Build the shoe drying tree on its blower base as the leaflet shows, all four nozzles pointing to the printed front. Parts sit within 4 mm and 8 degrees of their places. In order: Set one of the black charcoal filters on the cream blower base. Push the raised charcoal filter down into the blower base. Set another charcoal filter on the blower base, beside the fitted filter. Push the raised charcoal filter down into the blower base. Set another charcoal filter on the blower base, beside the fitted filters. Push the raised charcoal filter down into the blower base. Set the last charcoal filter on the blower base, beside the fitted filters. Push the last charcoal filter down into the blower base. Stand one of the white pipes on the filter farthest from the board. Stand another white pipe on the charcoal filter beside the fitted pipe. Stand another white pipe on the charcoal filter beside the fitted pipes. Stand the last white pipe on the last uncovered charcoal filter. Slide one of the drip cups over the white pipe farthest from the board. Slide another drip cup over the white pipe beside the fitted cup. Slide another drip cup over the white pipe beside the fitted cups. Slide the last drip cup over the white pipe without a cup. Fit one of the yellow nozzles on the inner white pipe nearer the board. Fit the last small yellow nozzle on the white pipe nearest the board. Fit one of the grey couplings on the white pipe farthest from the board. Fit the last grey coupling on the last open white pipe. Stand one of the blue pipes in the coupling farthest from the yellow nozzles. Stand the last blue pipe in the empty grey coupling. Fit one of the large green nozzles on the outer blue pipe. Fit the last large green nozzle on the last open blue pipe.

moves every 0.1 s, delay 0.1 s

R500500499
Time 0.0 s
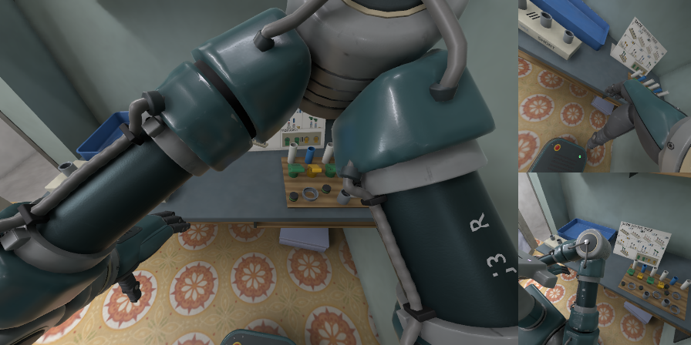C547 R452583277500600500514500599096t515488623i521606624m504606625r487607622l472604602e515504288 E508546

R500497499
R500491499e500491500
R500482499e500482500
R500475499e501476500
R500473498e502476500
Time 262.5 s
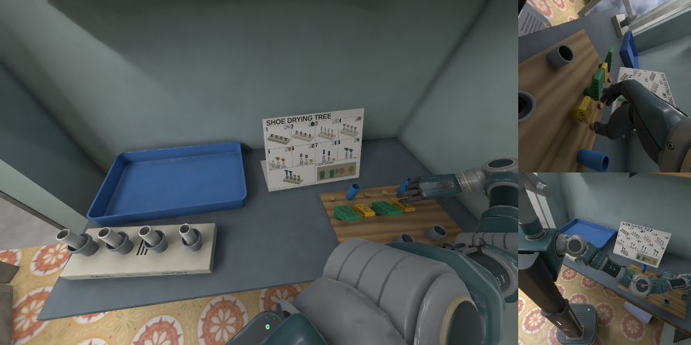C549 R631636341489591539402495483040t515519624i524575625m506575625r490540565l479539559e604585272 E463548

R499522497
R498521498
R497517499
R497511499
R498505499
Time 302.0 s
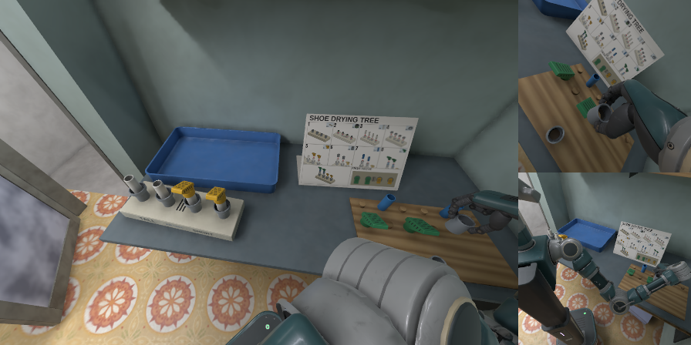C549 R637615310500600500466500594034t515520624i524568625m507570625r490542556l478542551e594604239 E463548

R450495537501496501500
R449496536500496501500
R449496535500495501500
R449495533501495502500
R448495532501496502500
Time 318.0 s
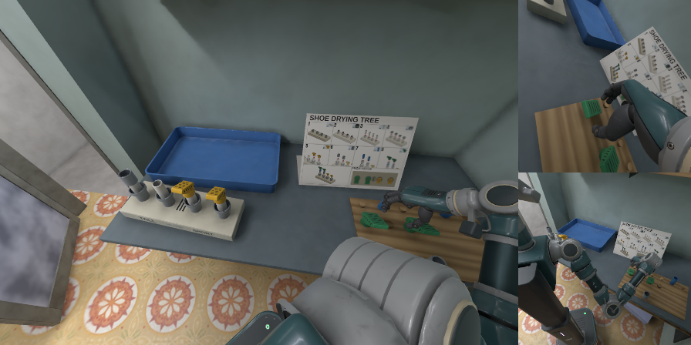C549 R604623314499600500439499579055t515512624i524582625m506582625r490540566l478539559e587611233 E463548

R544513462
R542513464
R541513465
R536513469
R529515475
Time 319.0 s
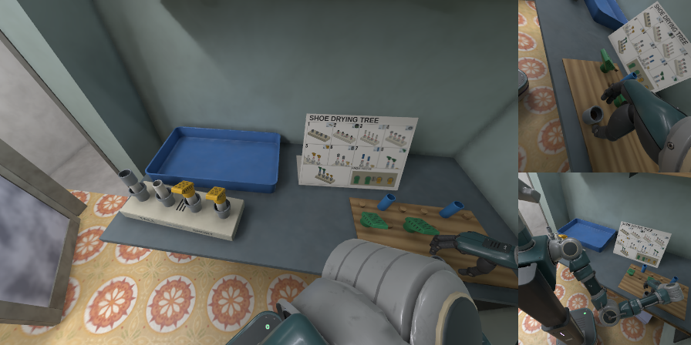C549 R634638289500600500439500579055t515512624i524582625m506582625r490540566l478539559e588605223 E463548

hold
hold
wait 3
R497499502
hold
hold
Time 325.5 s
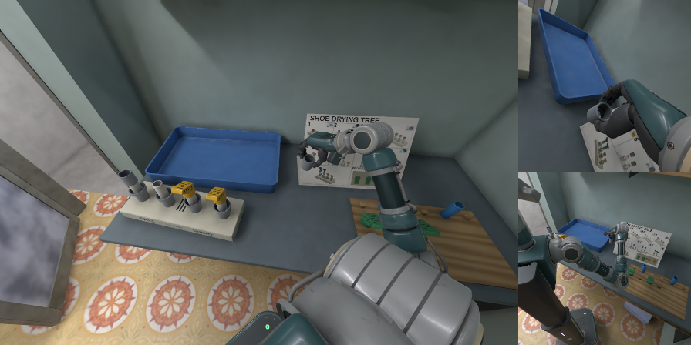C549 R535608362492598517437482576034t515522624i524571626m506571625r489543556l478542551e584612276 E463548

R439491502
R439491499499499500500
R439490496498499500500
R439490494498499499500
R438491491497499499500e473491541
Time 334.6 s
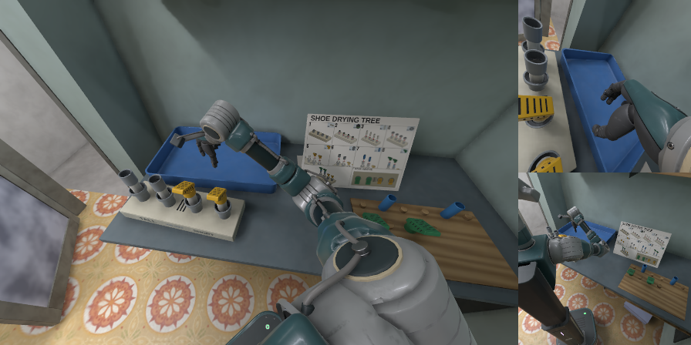C549 R464607361498600501447498585053t515513624i524581625m506581625r490540566l479539559e544605316 E463548

R558506512500512502500
R558507509500512503500
R559507506500512503500
R559507503499513502500
R559507501499514502500
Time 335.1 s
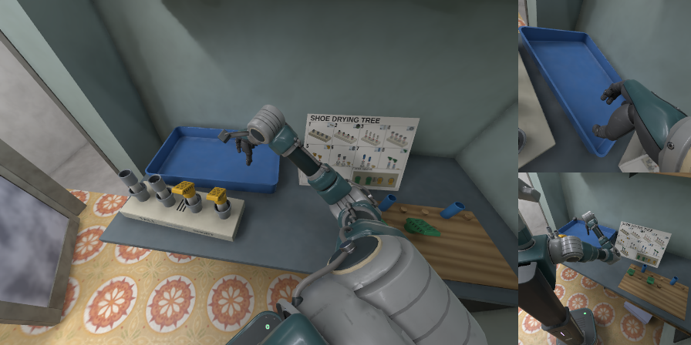C549 R489610366494600502464496593053t515513624i524581625m506581625r490540566l479539559e563605308 E463548

R559507499499514501500
R559507497499515501500
R559507495498516500500
R559508493498517500500
R558507491498518499500
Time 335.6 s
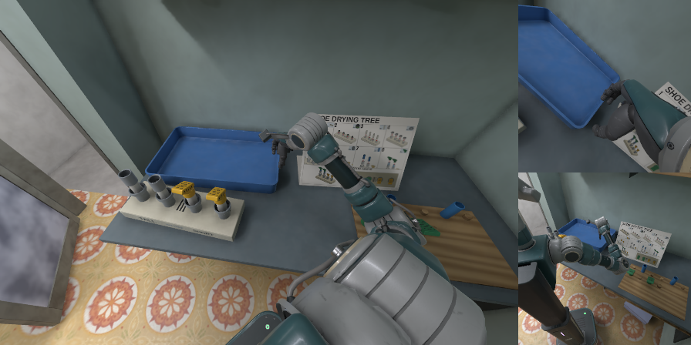C549 R519613366491600502488497599053t515513624i524581625m506581625r490540566l479539559e580606293 E463548

R558508489498519499500
R557508488498520499500
R556508487498521498500
R554507486498521498500
R552507486497520497500
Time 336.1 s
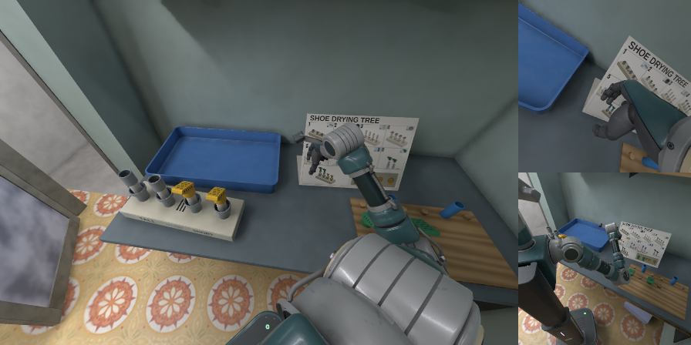C549 R548616362492600502521500598053t515513624i524581625m506581625r490540566l479539559e586610276 E463548

R551507485497520498500
R550507485498520497500
R550508485498521497500
R550507485499520497500
R551507485499520498500
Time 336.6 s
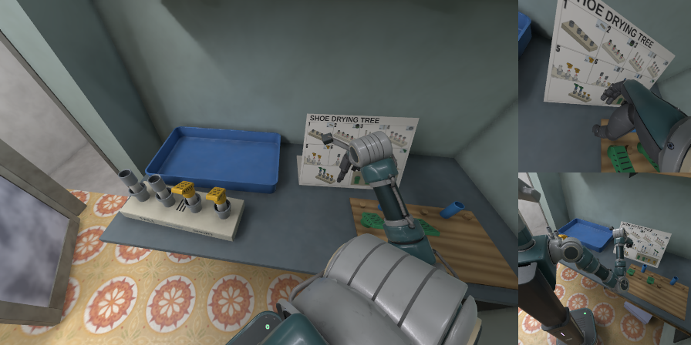C549 R576620355497600501556501583053t515513624i524581625m506581625r490540566l479539559e586613264 E463548

R553507484499519498500e503500485
R554507485499517498500e505498486
R554507485499513498500e505497485
R551507485499509498500
R545508487500506498500
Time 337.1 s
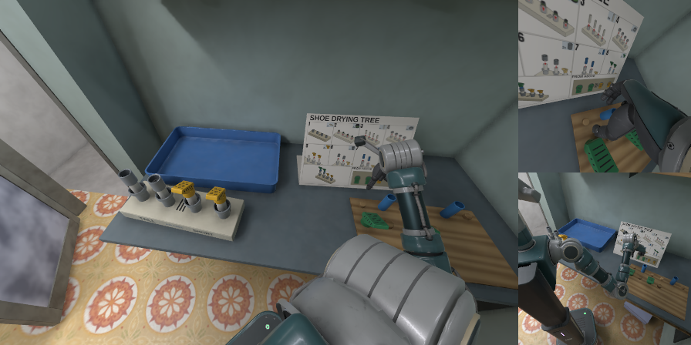C549 R601623348499600500576501565053t515513624i524581625m506581625r490540566l479539559e588613257 E463548

R537512489
R525515492
R512518496
R503515498
R499508500
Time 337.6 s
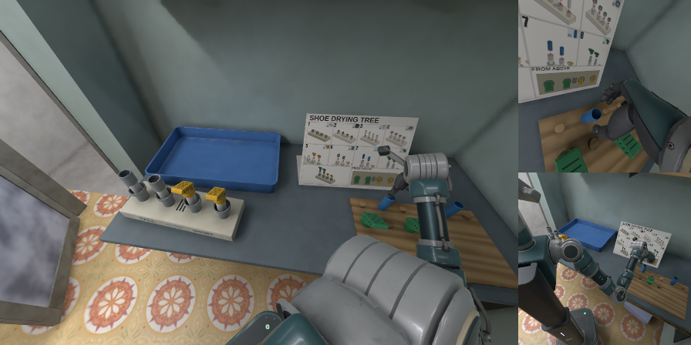C549 R618630344500600500579500561053t515513624i524581625m506581625r490540566l479539559e587614251 E463548

R498501500500500500500
hold
hold
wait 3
R498500501
hold
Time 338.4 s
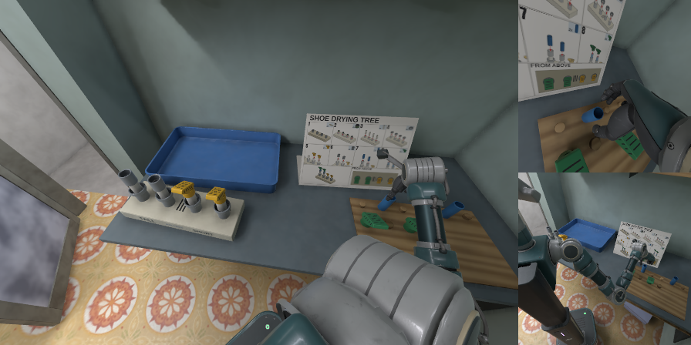C549 R618631344500600500579500561053t515513624i524581625m506581625r490540566l479539559e587614251 E463548

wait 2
Rt500503500i500497500m500498500
Rt500505500i500498500
Rt501515498i499493499m500493499r500500498l500500499
Rt500502500i500499500m500499500r501500500l500500501
R499500500t500497500i500499500m500500501r500500501l500500501
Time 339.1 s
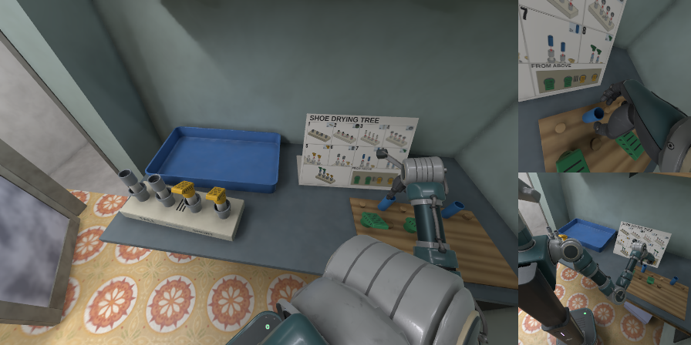C549 R617632344500600500579500561039t515522624i523576625m506576624r490540565l479539559e587614251 E463548

R501506500r500500501
R503513500t500497500
R504517499
R502517500
R500515500
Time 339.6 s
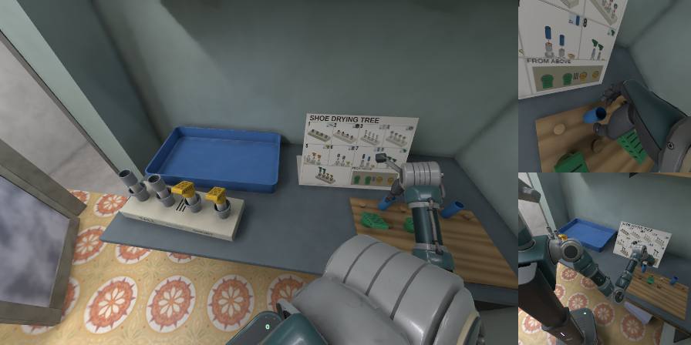C549 R619637344500600500579500561046t515516624i524577625m506578626r490540566l479539560e586615250 E463548

R499512500e499501498
R499506499
R499502499
hold
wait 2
Rt500505500i500495500m500494499
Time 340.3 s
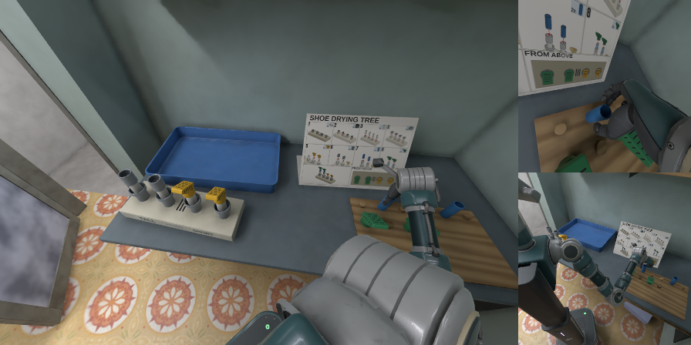C549 R619641344500600500579500561046t515516624i524577625m506578626r490540566l479539560e585616249 E463548

hold
Rt500505500i500495500m500494500
Rt500504500i500495500m500496500
Rt500504500i500496500m500496500
Ri500495500m500495500
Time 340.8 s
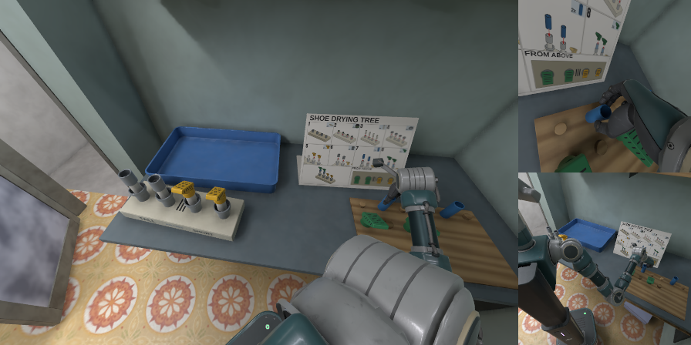C549 R619641344500600500579500561033t515522624i524570625m506570625r490540566l479539560e585616249 E463548

Rt500504500i500495500m500495500
Rt500504500i500495500m500495500
Rt500499500i500495500m501500500
Rt500502500i500499500m500499500
Rt500508498i499498499m500497498r500500499l500500499
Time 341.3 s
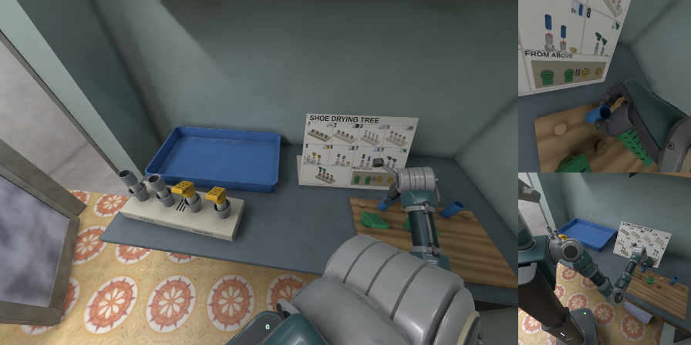C549 R619641344500600500579500561027t515523625i524564626m506567626r490540566l479539560e585616249 E463548

Rt501514497i499497499m500494498r500500497l501500497
R499496500t501510498m500495498
R499489500i499496499r500500497l501500497
R499482500r500500497l501500497
R498476501m500494498
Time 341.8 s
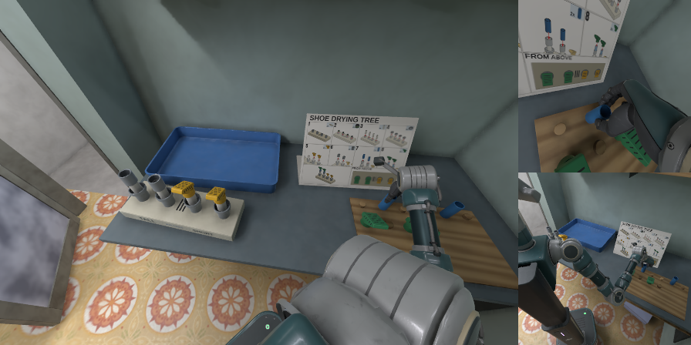C549 R619638344500600500579500561025t515526624i523565625m506566625r490540563l479539556e585615249 E463548

R491472505r500500497l500500498
R481469512500499500500
R468471520500498500500i500495499r500501497l500500498
R457477527500496500500e505493530
R451484530500492500500e503493531
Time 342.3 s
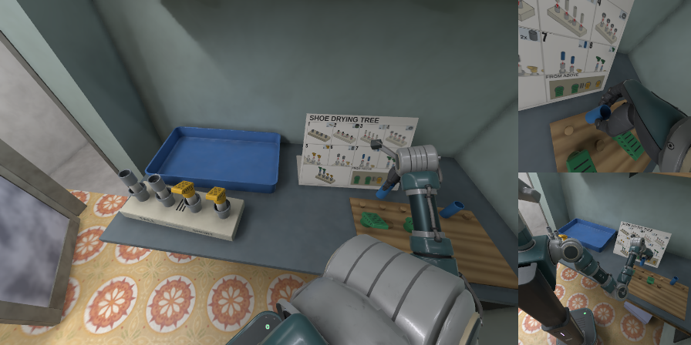C549 R608624351500600500578500563025t515525624i524564625m506566625r490541558l479540553e588612260 E463548

R449488531500489501500t501511497r500501498l500501499e501493531
R448489531500486502500t501513497i499495498m499494498e499494531
R448489531501484502500i499494498l500501499e499492530
R447489529501482501500m500493498r499501499l500501499
R445489525501480501500
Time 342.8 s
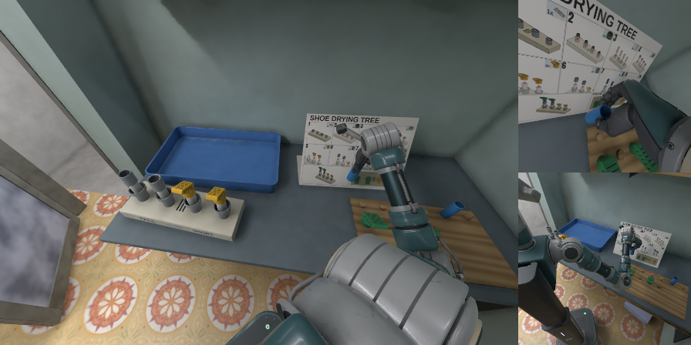C549 R582619367499600500560501580024t515526624i524564625m506566625r490542556l478541551e588608274 E463548

R443489520501480502500
R442488515502480503500
R441488511502480502500e497492522
R441488508502480502500e497491522
R440488505502480502500e495491522
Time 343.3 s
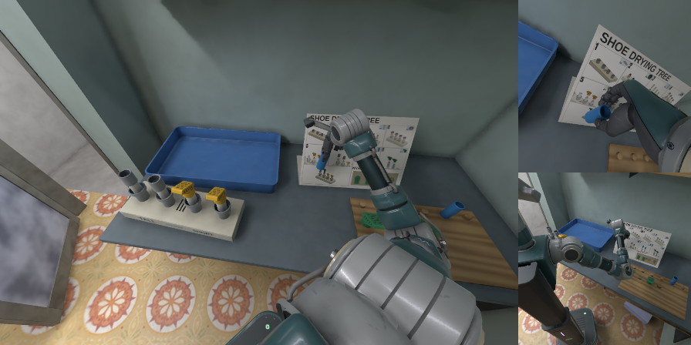C549 R556614374497600501533500594024t515526624i524564625m506566625r490542556l478541551e587605284 E463548

R440487502502480502500
R439488500501481502500
R439488498501482502500
R439488496502482502500
R439487494502483501500
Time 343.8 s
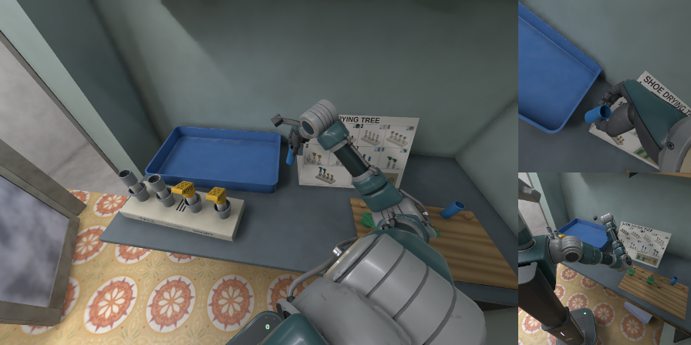C549 R524608375494600501498499600024t515526624i524564625m506566625r490542556l478541551e581599299 E463548

R439487493502484501500
R439488492501485501500
R439488491501485501500
R440488490501486500500
R440488488501487500500
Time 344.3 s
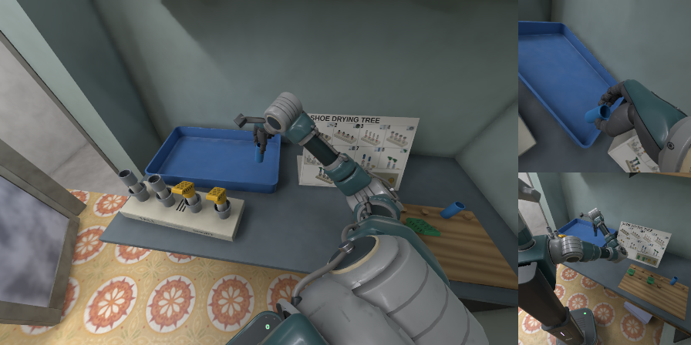C549 R497604372494600501474497597024t515526624i524564625m506566625r490542556l478541551e570598310 E463548

R440488487501488500500
R440488486501488500500
R441488486501489499500
R441489486501489499500
R441489486501490499500
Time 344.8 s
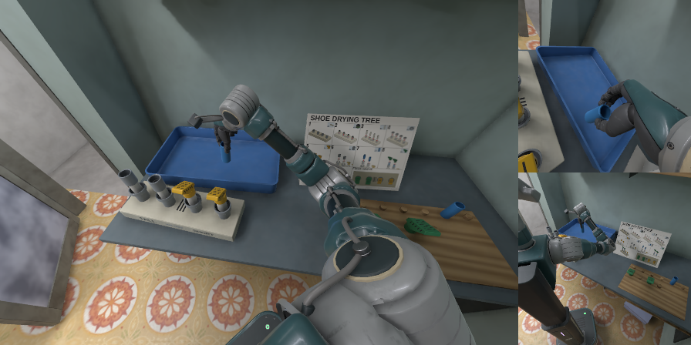C549 R468598366496600501455497589024t515526624i524564625m506566625r490542556l478541551e547598321 E463548

R441489486500490499500
R442488485500490499500
R442488485501490499500
R442489485501490499500
R441489485500490499500
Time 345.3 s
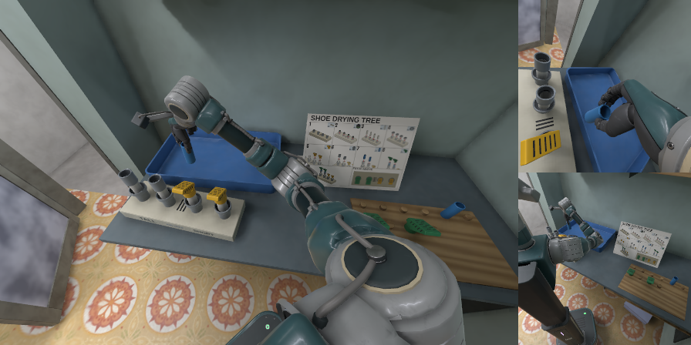C549 R438593360498600501440498580024t515526624i524564625m506566625r490542556l478541551e522594325 E463548

R442489485500491499500
R442488485500492499500
R442489485501493500500
R443489486501494500500
R446490486500496500500
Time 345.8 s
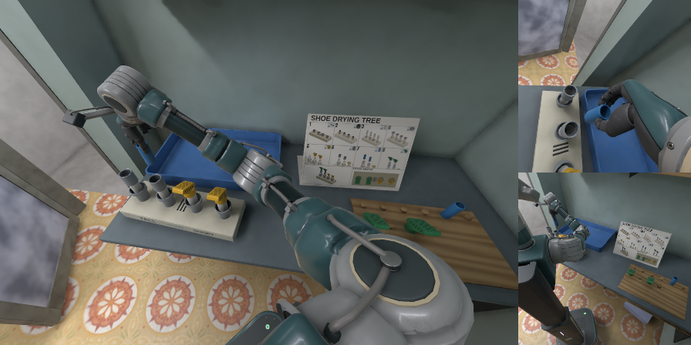C549 R406588353500600500428500570024t515526624i524564625m506566625r490542556l478541551e493582322 E463548

R451492488500498500500
R458497489
R470505492
R484513495
R494514498
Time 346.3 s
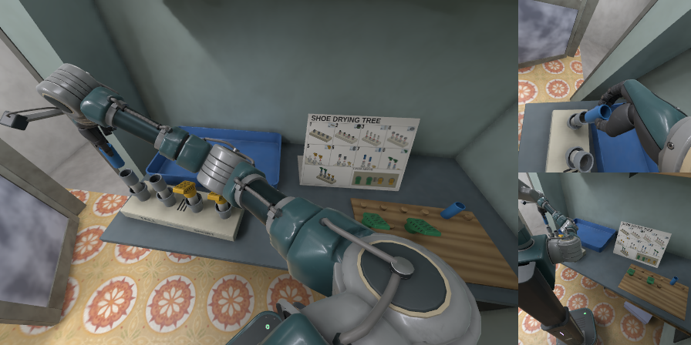C549 R388588349501600500427501568024t515526624i524564625m506566625r490542556l478541551e479575315 E463548

hold
hold
hold
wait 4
R501500497
hold
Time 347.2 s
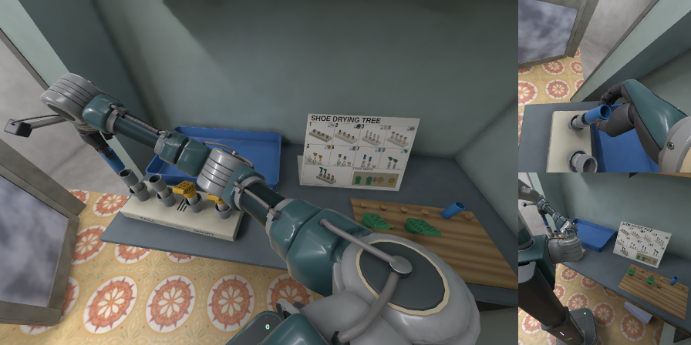C549 R388590349500600500427500568024t515526624i524564625m506566625r490542556l478541551e479576315 E463548

R501500498
hold
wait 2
R501504500
R501508501501500499500
R501511502
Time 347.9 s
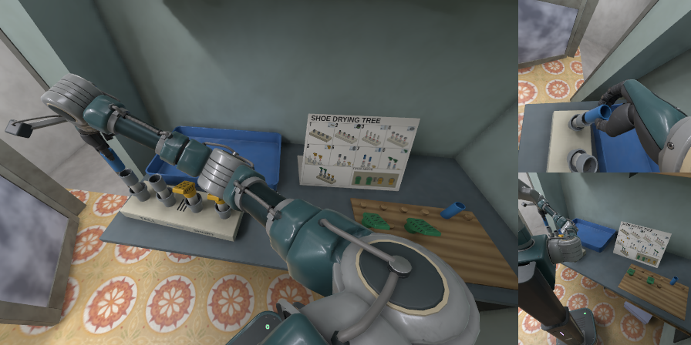C549 R388592349500600500427500568024t515526624i524564625m506566625r490542556l478541551e480578315 E463548

R500510501
R501509500
R501508498
R500507498
R500506498
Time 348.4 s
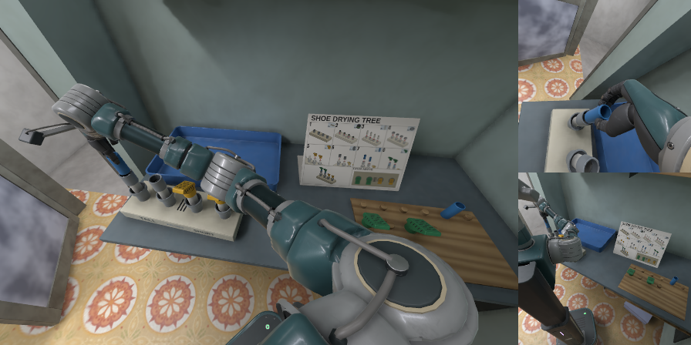C549 R389597350501600501427500568024t515526624i524564625m506566625r490542556l478541551e480580315 E463548

R500505499
R500504498
hold
R500503499
hold
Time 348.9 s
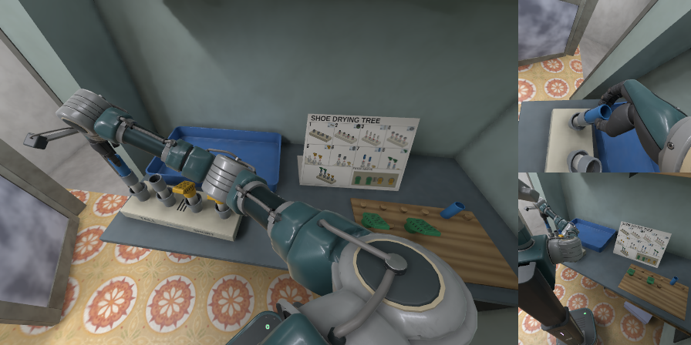C549 R388598350501600501427500568024t515526624i524564625m506566625r490542556l478541551e480581315 E463548

hold
hold
R500504498t502521494i498491497m499489496r500501500
R500506498499500499500t504532488i498485495m499484493
R500509499t504533488m499484493
R500511499t504533487i498484495
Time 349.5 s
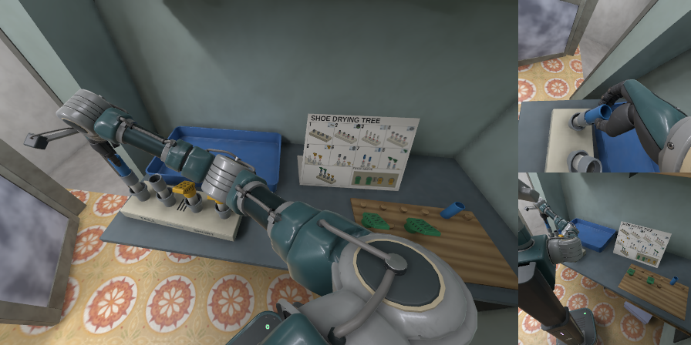C549 R388599350501600500427501568023t516527624i524564625m506565625r490543556l478541551e480581315 E463548

R500512499
R500513499
R501513499
hold
hold
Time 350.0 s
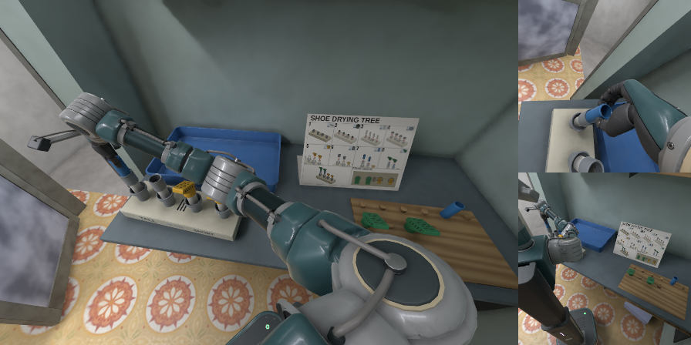C549 R388600350501600500427500568022t516527624i525564625m505565625r490543556l478541551e480582315 E463548

hold
hold
R501510498500500500500
R502512498
R502514498
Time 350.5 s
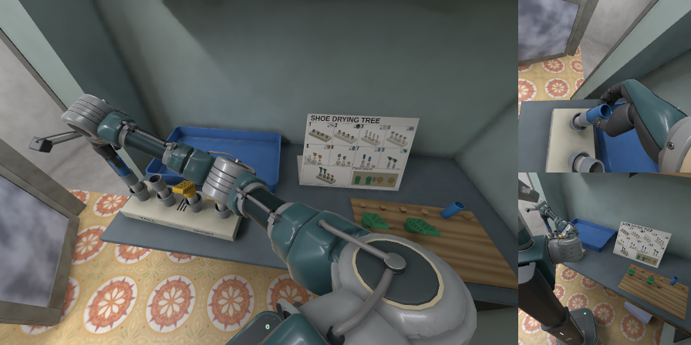C549 R388601350500600501427499568022t516527624i525564625m505565625r490543556l478541551e480583315 E463548

R501516498
R501517499t502531488i496483494m500484493
R501517499
R501515499
R501514499
